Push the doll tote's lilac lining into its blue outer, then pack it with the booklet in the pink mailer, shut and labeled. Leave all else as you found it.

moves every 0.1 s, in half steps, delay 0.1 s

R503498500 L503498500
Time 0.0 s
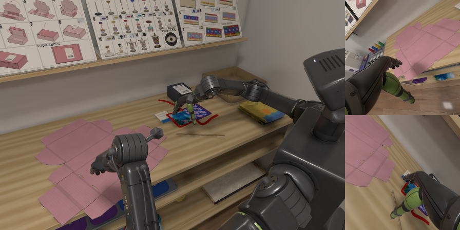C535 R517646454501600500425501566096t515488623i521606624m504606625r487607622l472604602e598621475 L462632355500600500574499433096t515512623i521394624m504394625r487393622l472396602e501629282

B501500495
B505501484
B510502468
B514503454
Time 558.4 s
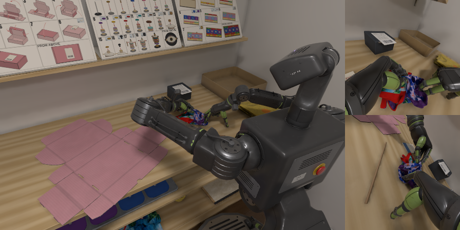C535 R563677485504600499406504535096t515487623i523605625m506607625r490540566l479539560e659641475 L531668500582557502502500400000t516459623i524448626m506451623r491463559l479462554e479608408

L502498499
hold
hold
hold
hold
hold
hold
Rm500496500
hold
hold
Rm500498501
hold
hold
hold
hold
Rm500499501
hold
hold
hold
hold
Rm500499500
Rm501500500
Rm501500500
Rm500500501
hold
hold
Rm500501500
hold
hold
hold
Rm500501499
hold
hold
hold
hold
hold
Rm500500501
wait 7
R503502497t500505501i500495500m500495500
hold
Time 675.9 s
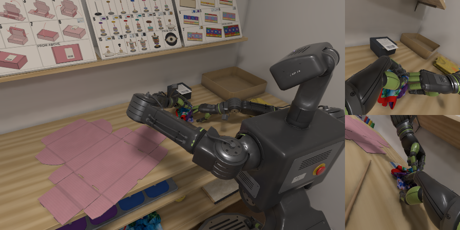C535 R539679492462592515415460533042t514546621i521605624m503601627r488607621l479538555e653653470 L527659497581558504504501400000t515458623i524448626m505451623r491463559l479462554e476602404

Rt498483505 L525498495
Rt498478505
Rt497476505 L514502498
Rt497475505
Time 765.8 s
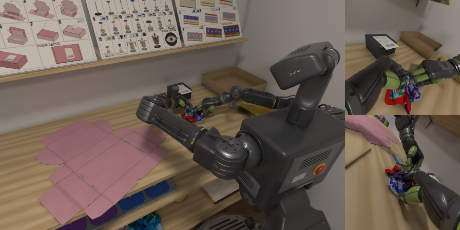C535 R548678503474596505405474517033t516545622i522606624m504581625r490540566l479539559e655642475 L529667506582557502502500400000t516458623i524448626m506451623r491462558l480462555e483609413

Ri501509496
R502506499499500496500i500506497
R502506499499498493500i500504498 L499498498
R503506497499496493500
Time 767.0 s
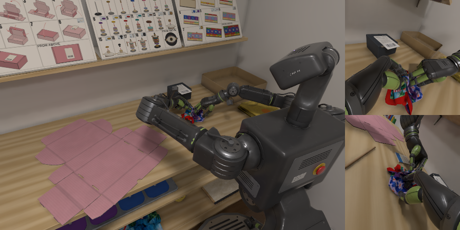C535 R548678503483599502402483512032t516545622i521604625m504580625r490540566l479539559e651639477 L528667506582557502502500400000t516458623i524448626m506451623r491462558l480462555e483610413

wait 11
R507508496t499479502i502489500m503489500
R509506498499498498500 L500502497
R512502498498500501500i502490500m502495500 L503506497
R516502497500500503500i501490499m500497500 L503508497
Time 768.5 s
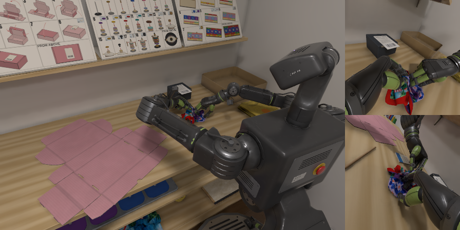C535 R548678503483599502402483511031t516537622i523593626m506572625r490540566l479539559e651639477 L528667506582557502502500400000t516458623i524448626m506451623r491462558l480462555e483610413

R519498497501500504500i501488500 L503510497
R520494496501500504500i500489500 L505512496
R523492496501500507500i500488500 L506514495
R522488495501500507500t499496501 L506516495
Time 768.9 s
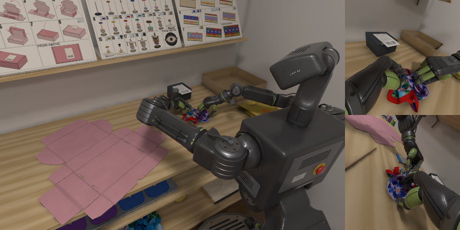C535 R552677503480598503403480511032t516528623i524581625m506569625r490540566l479539559e656640476 L528670506582557502502500400000t516458623i524448626m506451623r491462558l480462555e483612413

R523486496501500507500t500507499i500498500m500495499r500500499l500500499 L506516495
R520482496501500507500t501517496i499497499m500490497r500500497l500500498 L506514495
R517480496500502506500t502521494i499494498m500489496l501500497 L506510495
R515476496500504503500t500492501i500496500m500505501r500500501l500500501 L505506496
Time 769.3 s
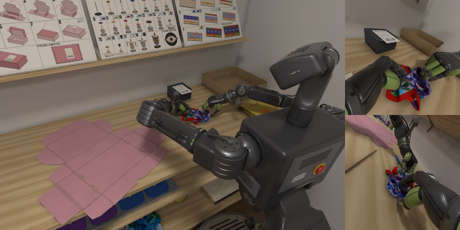C535 R556674502474597503404474511021t515532623i524574625m506564624r490540565l479539558e662640474 L530674505582557502502500400000t516458623i524448626m506451623r491462558l480462555e483614413

R513474497501506502500t499484504l500500502
R513472497500506500500
R512474498500504500500m500503501r500500501 L500500497
R509476498500504500500
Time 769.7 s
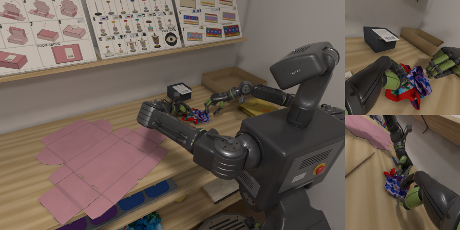C535 R559669502473596504405473516029t515525624i523570625m506569625r490540566l478539559e666638474 L530675505582557502502500400000t516458623i524448626m506451623r491462558l480462555e483615413

R507482496500504500500
R506486498
hold
hold
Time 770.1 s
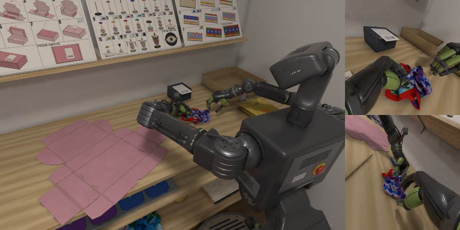C535 R561666502473596505405473518030t515524625i524570625m506569625r490540566l478539559e667637474 L530675505582557502502500400000t516458623i524448626m506451623r491462558l480462555e483615413

hold
R494500500500506500500
R490500503499512498500
R483502504499520496500
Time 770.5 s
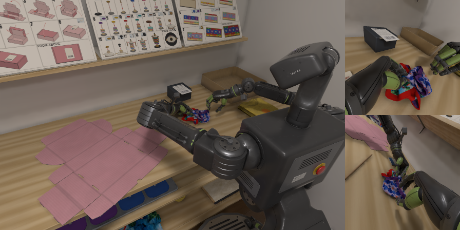C535 R560666502473596505406473519030t515524625i524570625m506569625r490540566l478539559e667637474 L530675505582557502502500400000t516458623i524448626m506451623r491462558l480462555e483615413

R478504508498528494500e475494511
R474506509499532496500
R471506512499534496500
R472508510497532497500
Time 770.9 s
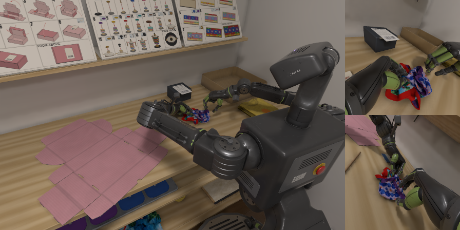C535 R556667505478597509410477537030t515524625i524570625m506569625r490540566l478539559e662636476 L530675505582557502502500400000t516458623i524448626m506451623r491462558l480462555e483615413

R476510509499528496500
R481516505500520497500
R487522503500512500500
R493528501
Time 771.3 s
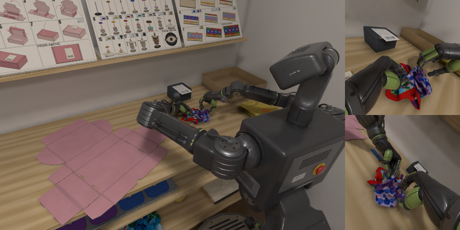C535 R550670507483598512419479555030t515524625i524570625m506569625r490540566l478539559e653639477 L530675505582557502502500400000t516458623i524448626m506451623r491462558l480462555e483615413

R497526500
R499520498
R499514498
hold
